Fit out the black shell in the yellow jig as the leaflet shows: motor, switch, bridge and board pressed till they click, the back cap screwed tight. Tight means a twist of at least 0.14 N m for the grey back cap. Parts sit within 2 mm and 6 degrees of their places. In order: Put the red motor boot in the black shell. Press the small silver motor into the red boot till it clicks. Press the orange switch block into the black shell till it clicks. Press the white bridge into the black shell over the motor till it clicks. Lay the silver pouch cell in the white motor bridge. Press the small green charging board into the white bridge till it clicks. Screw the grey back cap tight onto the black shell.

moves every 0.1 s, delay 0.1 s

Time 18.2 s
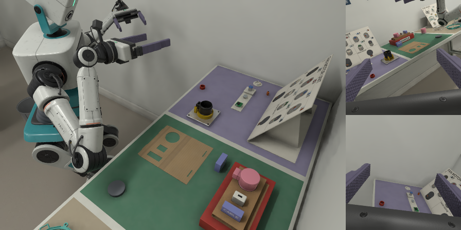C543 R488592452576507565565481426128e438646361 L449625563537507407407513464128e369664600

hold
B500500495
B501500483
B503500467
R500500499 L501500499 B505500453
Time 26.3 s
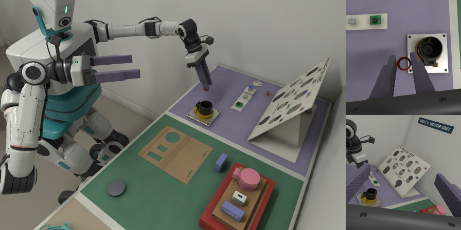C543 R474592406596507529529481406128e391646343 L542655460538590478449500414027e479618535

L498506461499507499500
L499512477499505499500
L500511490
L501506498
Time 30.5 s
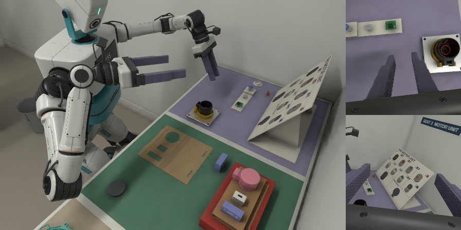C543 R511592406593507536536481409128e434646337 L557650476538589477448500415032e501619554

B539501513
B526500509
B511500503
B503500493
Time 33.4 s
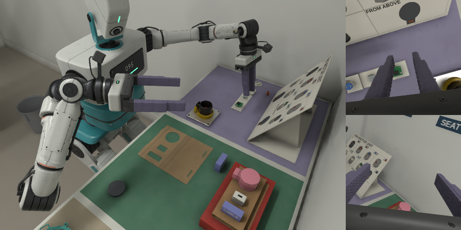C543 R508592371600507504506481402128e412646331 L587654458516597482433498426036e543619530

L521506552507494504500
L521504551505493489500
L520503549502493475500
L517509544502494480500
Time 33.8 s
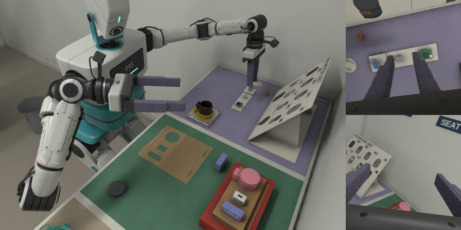C543 R508592371600507505506481402128e412646331 L596656480524597492441508420036e537620545

L515517537503496494500
L511521522503498509500
L505518510503499520500
L501516502503499525500
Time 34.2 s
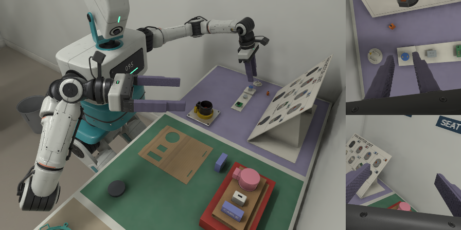C543 R508592372600507504506481402128e412646331 L602663494526596497445512418036e536621546

L499514500503500523500
L499509500502500513500
L499504500
hold
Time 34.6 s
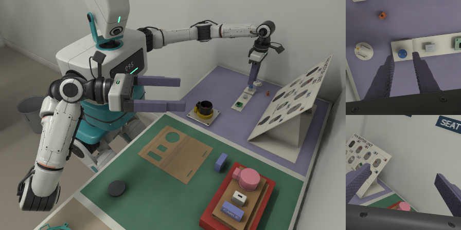C543 R508592371600507504506481402128e412646331 L602668494500600500443500418036e541621534

hold
L501502500500500500500
L502509500500501500500
L503516500500502500500
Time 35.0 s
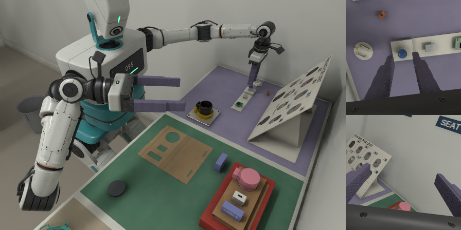C543 R508592371600507504506481402128e412646331 L602669494500600500443500418036e541621534

L502517500
L501512500
L500506500
hold
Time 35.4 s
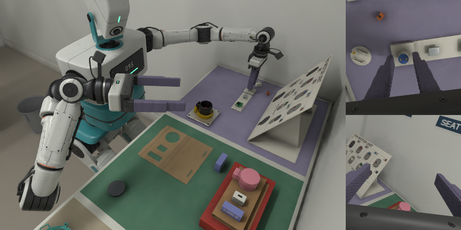C543 R508592371600507504506481402128e412646331 L603675494500600500442500419036e541623535

hold
L500500500500500500476
hold
hold
hold
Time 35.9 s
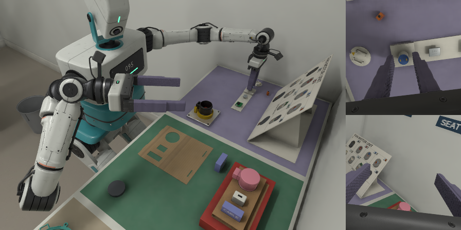C543 R508592371600507504506481402128e412646331 L603676494500600500442500419022e541623535

hold
hold
L500500500500500500492
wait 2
L500486500
L500471499500500499500
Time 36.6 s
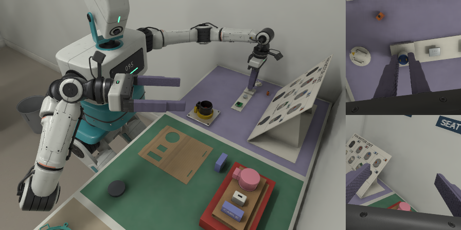C543 R508592371600507504506481402128e412646331 L603674494500600500442500419019e541623534

L498456498499500491500
L493449495498500483500
L480455487496500481500
L466469476495500484500
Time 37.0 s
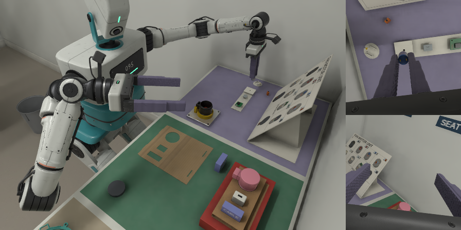C543 R508592372600507504506481402128e412646331 L598654491521598497443510418019e538618544

L457485469495500487500
L452495466495501491500e493499512
L451500465494501496500
L451501466494501500500
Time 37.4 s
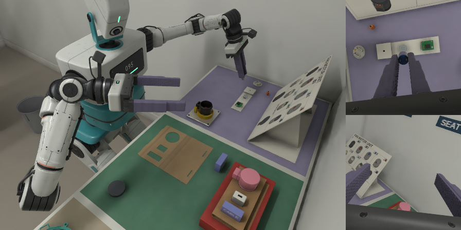C543 R508592371600507504506481402128e412646331 L579649477537592490445513418019e534618550

L451502465496501503500
L451501465497501507500
L451501465499502510500e513491472
L451502465501502513500e512480469
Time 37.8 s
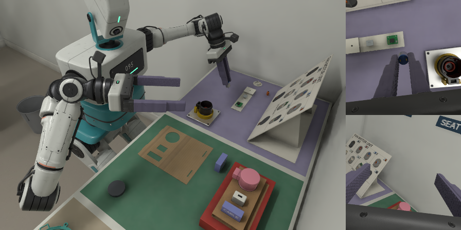C543 R508592371600507504506481402128e412646330 L558650462530594485443505418019e539616541

L453504466504501515500e510471466
L458506470506500516500e509477462
L471514479509500516500e508490465
L485521489510500514500e505495474
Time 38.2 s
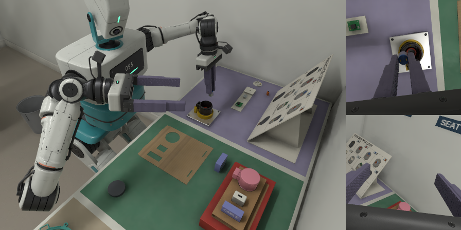C543 R508592371600507504506481402128e412646331 L540653450508600495442500419019e543607525

L495517496506500509500e502497486
L499507499e500499497
hold
hold
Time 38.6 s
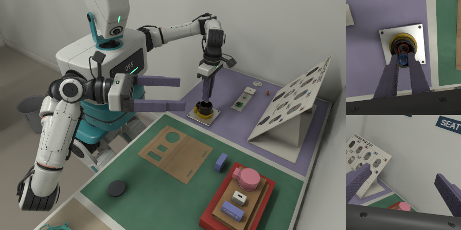C543 R508592372600507504506481402128e412646330 L539658449500600500442500419019e543607522

hold
L500500500
L500501500
L501507500
L501513499
L501516499
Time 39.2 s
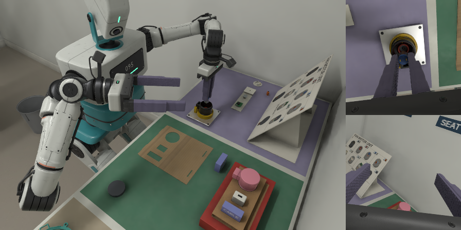C543 R508592371600507504506481402128e412646330 L539659449500600500442500419019e543608522

L500516499
L500515499
L500515500
L500513500
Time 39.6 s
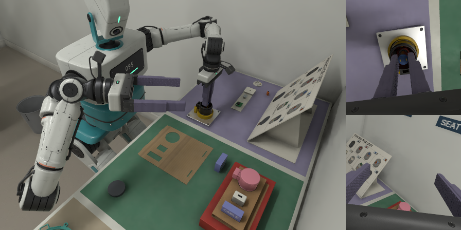C543 R508592371600507504506481402128e412646330 L539666448500600500442500419019e544611523

L500510500500500500514
L500505500500500500504
hold
hold
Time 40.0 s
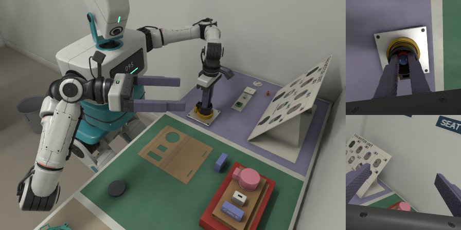C543 R508592371600507504506481402128e412646330 L539670448500600500442500419019e544612523

hold
L500500500
L500500500500500500490
L500500500500500500490
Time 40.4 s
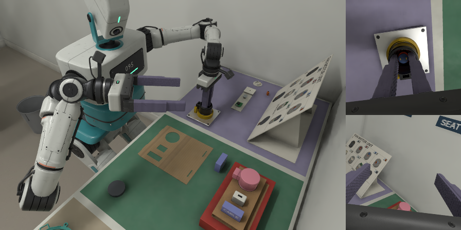C543 R508592371600507504506481402128e412646330 L539670448500600500442500419012e544612523

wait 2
L500501500
L500502500
L500504500500500500503
L500504500
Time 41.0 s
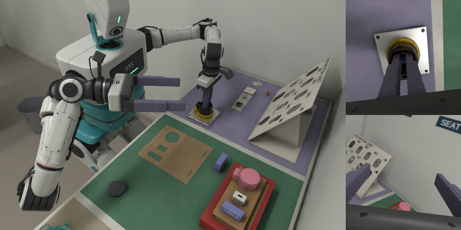C543 R508592371600507504506481402128e412646330 L539670448500600500442500419011e544613523

L500505500
L500506500
L500506501501500500496
L500500500500500500500
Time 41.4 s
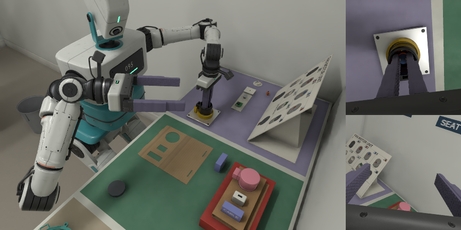C543 R507592371600507504506481402128e412646331 L539671448500600500442500419014e544613523

hold
L500500500500500500505
hold
hold
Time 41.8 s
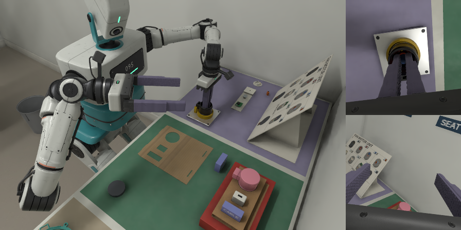C543 R508592371600507504506481402128e412646330 L539671448500600500442500419009e544613523

hold
L500486501
L502472502500499499500
L514464506496497494500
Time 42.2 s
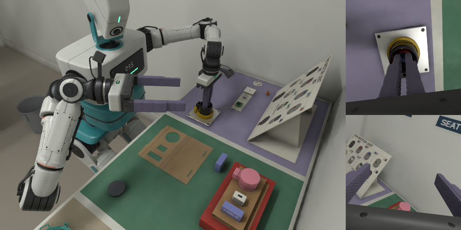C543 R508592371600507504506481402128e412646330 L540665449501600500442500418009e544610523

L529465513491494489520
L543477520490492486500
L551491524492490485500
L555498525494490487500
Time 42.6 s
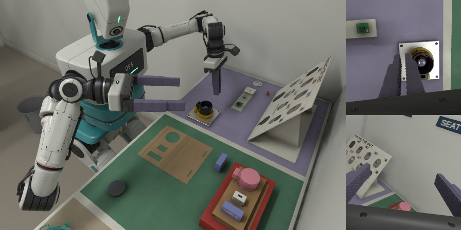C543 R508592371600507505506481402128e412646331 L557655457521597488452500412010e540609537

L555499526494490488500
L555499526496489490500
L555499526497489492500e493503514
L556500525498489495500e496501508
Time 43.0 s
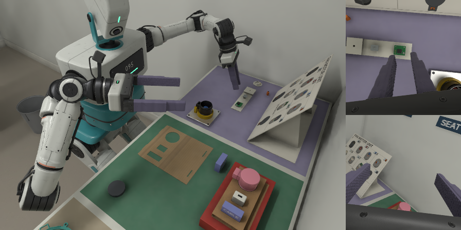C543 R508592371600507504506481402128e412646330 L581654468536592487466499406029e536612546

L556499526499489497500
L555500526500489500500
L554502525500490502500
L553506524500490504500
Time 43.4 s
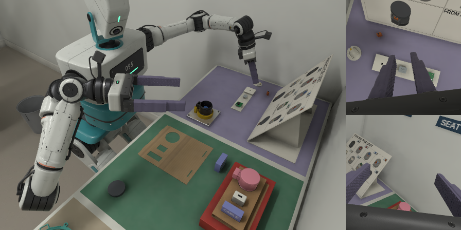C543 R508592371600507504506481402128e412646331 L605654479538592492482499402029e537612544

L550511522501490506500
L538524517502493509500
L524535510502495511500
L512537504502497512500
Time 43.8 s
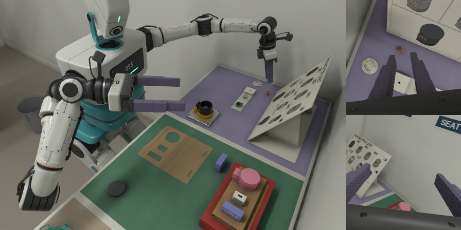C543 R508592371600507504506481402128e412646331 L622664488525597497493499400029e543613529

L504531500502499511500
L500519498502500507500
L499508499
hold
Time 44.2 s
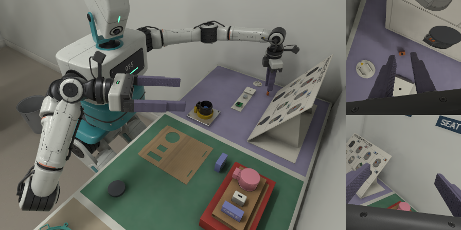C543 R508592371600507504506481402128e412646331 L622673488514599499494500400029e545615518

L500501500
hold
hold
L502508501
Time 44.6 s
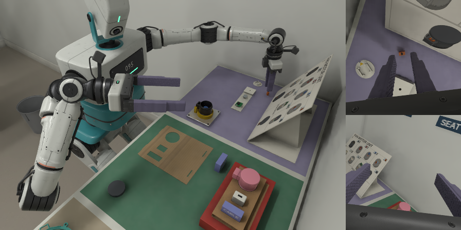C543 R508592371600507504506481402128e412646331 L622673488514599500494500400029e545615519

L503516502
L502517501
L501512500
L500506500
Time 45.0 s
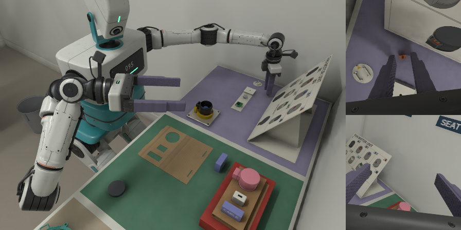C543 R508592371600507504506481402128e412646331 L623679488514599500494500400029e545618518

hold
hold
L500500500500501500479
hold
hold
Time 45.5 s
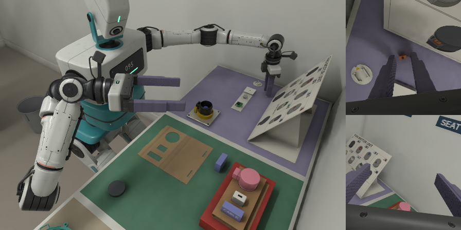C543 R508592371600507504506481402128e412646331 L623680488514599499494500400029e545618519

hold
hold
hold
hold
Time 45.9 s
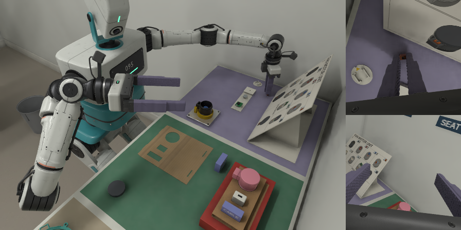C543 R508592371600507504506481402128e412646331 L623680488514599499493500400012e545618519

L500500500500500500495
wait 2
L500486500
L500470500499500499500
L499454499499500495500
L497447499498500490500
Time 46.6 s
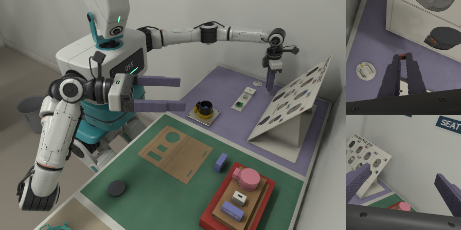C543 R508592371600507504506481402128e412646331 L623668488518598499493500400012e544613521

L485450495498502489500
L472459490498505490500
L460474485499507492500
L451489482499509493500e485500536
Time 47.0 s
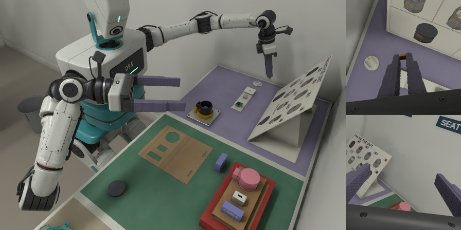C543 R508592371600507505506481402128e412646331 L612650484534594495487499401012e539610538

L445497480499510495500
L442500479500510497500
L442501478500510499500
L443502478500510501500
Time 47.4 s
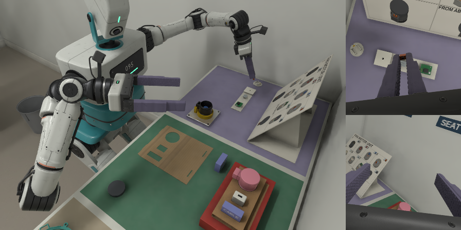C543 R508592371600507505506481402128e412646331 L588649475540591489473500404012e534610549

L443502479501510503500
L442502479501510504500
L442502478501510505500e504493490
L442502478502510507500e506490486
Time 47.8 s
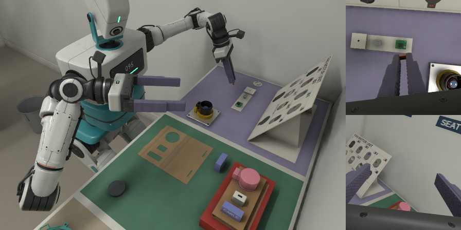C543 R508592371600507504506481402128e412646331 L563649466535592484459500409012e534609548

L442502478503511508500
L443502478503511508500
L448509480504509509500
L456520483505508509500
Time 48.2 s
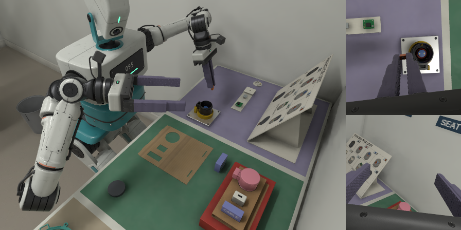C543 R508592371600507504506481402128e412646330 L539651457523596485446500416012e538605539

L470528488506505509500
L486529494506502508500
L496522498504501505500
L499511500502501502500
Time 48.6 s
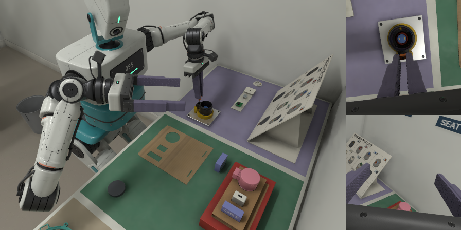C543 R508592371600507504506481402128e412646330 L531662454512599492442500418012e542609531

L500503500
hold
hold
L500504500
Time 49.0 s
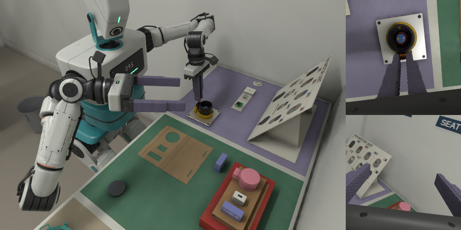C543 R508592371600507504506481402128e412646330 L531663454512599493442501419012e542609531

L500507500
L500505500
hold
L500500500
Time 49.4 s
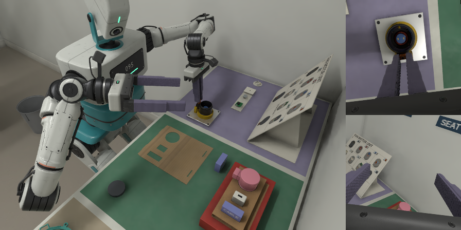C543 R508592371600507504506481402128e412646330 L531665454512599492442501419012e542610531

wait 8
L500501500
L500503500
L500505500
L500505500
L500505500
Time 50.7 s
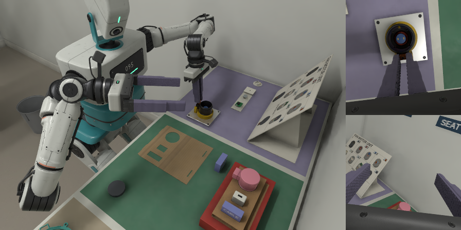C543 R508592371600507504506481402128e412646330 L531666454512599492442501419012e542611531

L500505500
L500505500
L500504500
L500504500
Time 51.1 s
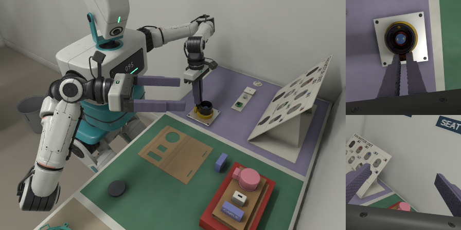C543 R508592371600507504506481402128e412646330 L531668454512599493442501419012e542612531

L500506500e500500502
Le500500502
L500500500
hold
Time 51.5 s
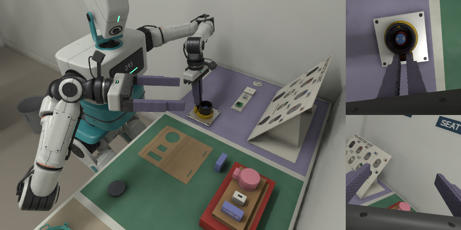C543 R507592371600507504506481402128e412646331 L531668454512599492442501419012e542611532

hold
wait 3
L500500500500500500514
L500500500500500500505
hold
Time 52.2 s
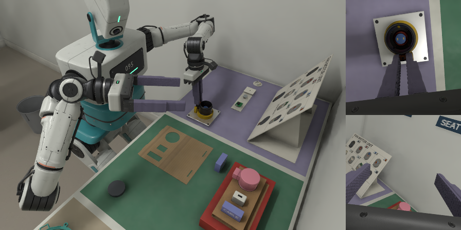C543 R508592371600507504506481402128e412646331 L531668454512599493442501419012e542611531

hold
hold
hold
hold
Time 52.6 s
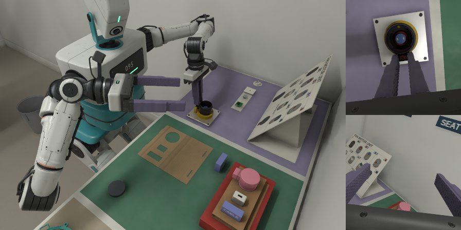C543 R508592371600507504506481402128e412646331 L531668454512599493442501419017e542611531

hold
L501487500
L503474501499499499500
L512465508497496496500
L524465516495493493528
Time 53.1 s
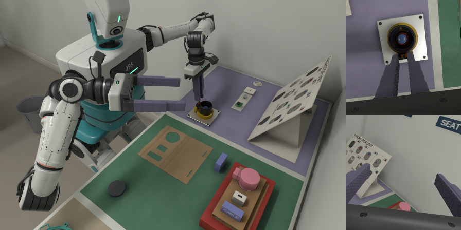C543 R508592371600507504506481402128e412646331 L534659455515598491444501417017e541607533

L536476524495490492500
L545490529495487492500
L549497531496485493500
L550499532498485494500
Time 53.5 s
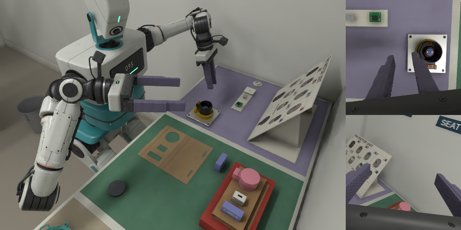C543 R508592372600507505506481402128e412646331 L552652467528595487460499408045e535609548

L550500532499485495500
L549500532500485496500
L549500532500485497500
L549500532500485498500
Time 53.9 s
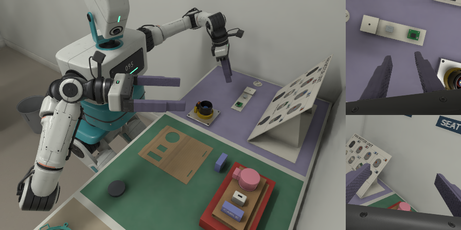C543 R508592371600507504506481402128e412646331 L573652481535593493482500402045e531612555

L549501532501485498500
L549500532501485497500e500497499
L549500532501484496500e501497498
L549499532501484495500
